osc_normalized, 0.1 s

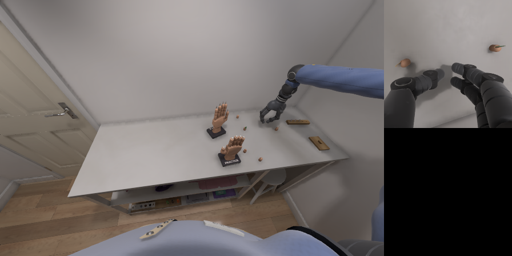R 834 -527 931, -2 11 -99, 19 98 10, 11, tips 0 -18 176, 15 16 178, -15 16 178. Base. Camera 136 -5 1607, 66 3 -75, 4 -100 -1

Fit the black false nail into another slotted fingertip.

[0.023, -0.138, 0.003, -0.050, -0.002, -0.245, 0.85, 0.000, 0.000, 0.000, 0.000, 0.000, 0.000, 0.000, 0.000, 0.000, 0.000, 0.000, 0.000]
